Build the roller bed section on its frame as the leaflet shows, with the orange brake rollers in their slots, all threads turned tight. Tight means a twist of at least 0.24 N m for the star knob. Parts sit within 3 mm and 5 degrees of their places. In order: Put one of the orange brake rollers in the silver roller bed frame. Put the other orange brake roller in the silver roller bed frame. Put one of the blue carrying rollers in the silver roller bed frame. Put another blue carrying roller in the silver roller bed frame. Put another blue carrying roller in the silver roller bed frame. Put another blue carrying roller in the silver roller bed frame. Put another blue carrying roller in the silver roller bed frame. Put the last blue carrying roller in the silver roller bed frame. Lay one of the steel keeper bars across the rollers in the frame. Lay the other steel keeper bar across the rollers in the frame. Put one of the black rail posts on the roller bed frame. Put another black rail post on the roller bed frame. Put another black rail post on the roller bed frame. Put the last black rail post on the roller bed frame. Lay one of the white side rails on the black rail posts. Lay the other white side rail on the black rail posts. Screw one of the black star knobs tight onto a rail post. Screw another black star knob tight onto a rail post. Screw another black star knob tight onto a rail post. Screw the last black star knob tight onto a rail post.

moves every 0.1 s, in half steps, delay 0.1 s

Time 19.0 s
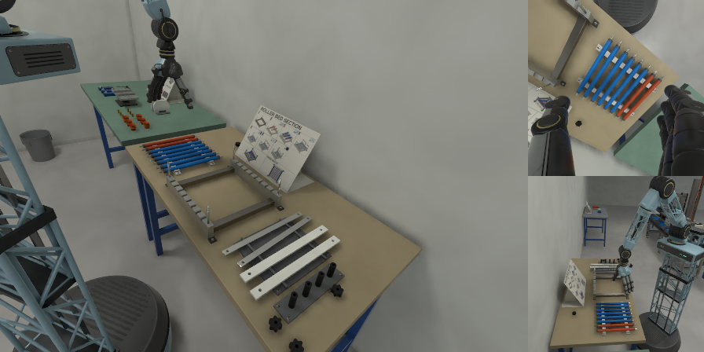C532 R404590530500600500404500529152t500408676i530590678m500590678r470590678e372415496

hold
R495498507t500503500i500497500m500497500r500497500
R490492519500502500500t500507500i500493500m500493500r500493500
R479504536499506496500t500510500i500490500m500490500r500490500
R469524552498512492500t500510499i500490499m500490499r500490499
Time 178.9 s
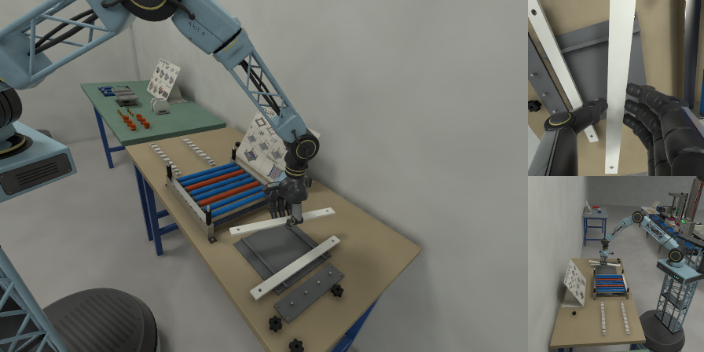C532 R533638412500600500465500594024t500475675i530523678m500523678r470522678e450490390

R471462580500556500500
R470466583498556500500
R470466585498556502500
R469470587500556502500
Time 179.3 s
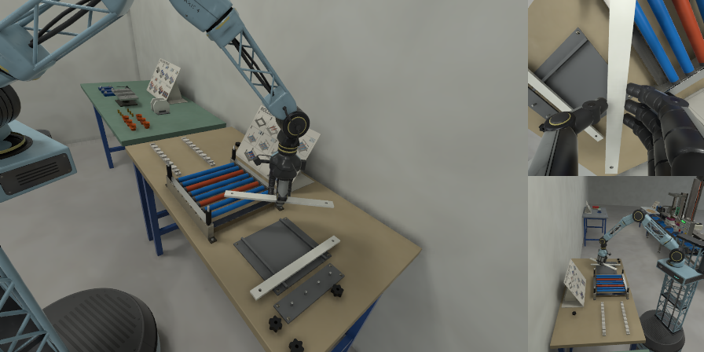C532 R526629430500600500511500599024t500475675i530523678m500523678r470522678e442482409

R468472592500558500500e463482578
R464474601500558500500e460486585
R460476612500554500500
R459478616500548500500
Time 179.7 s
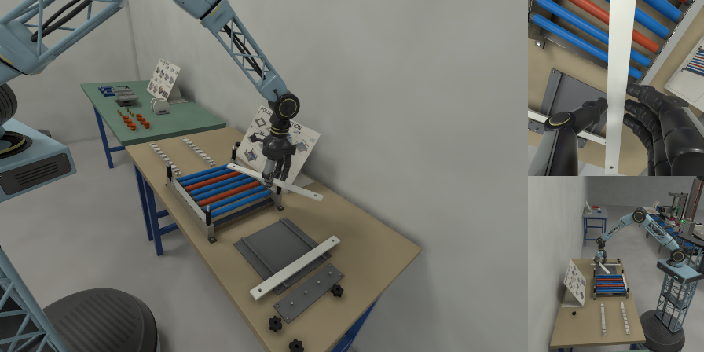C532 R520624447500600500547500589024t500475675i530523678m500523678r470522678e436479421

R459482618500542500500
R457490619500534502500
R458498614500524502500
R465504596500514500500
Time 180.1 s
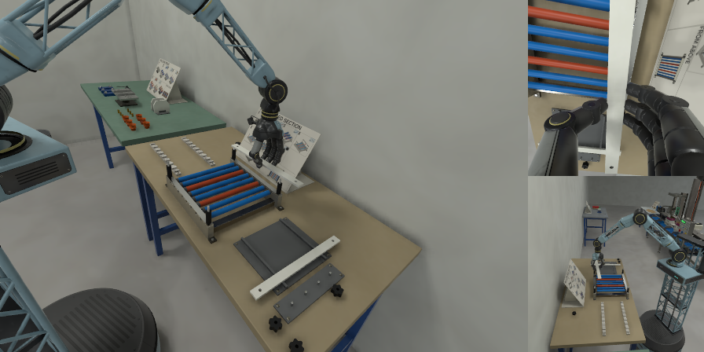C532 R511620472500600500572500570024t500475675i530523678m500523678r470522678e428479437

R473512578
R480518558
R487520540
R492518520
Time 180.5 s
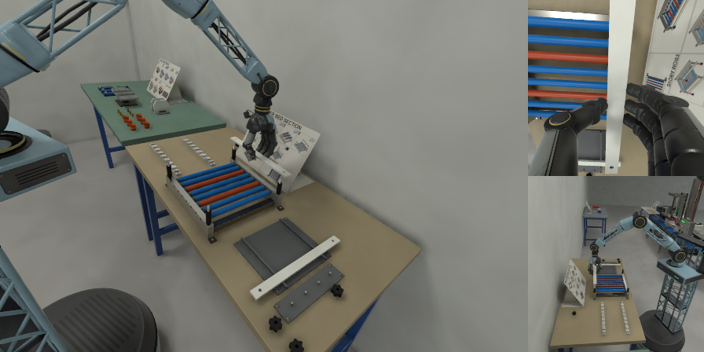C532 R505623490499600500576501565024t500475675i530523678m500523678r470522678e424483448

R497514507
R500508498
R502502498502502500500
hold
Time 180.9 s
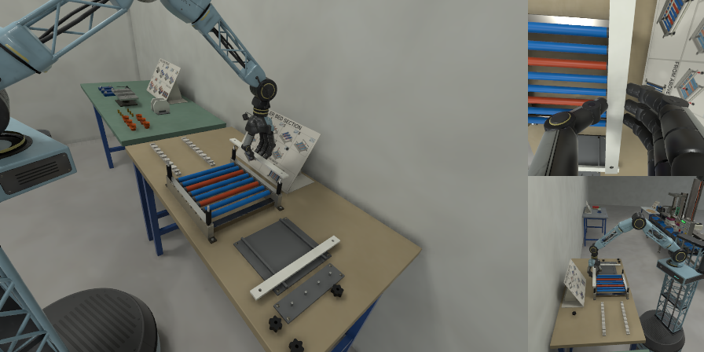C532 R504626491500600500576500565024t500475675i530523678m500523678r470522678e424485448

hold
hold
R498510498
R495518497498500500500
R495524497
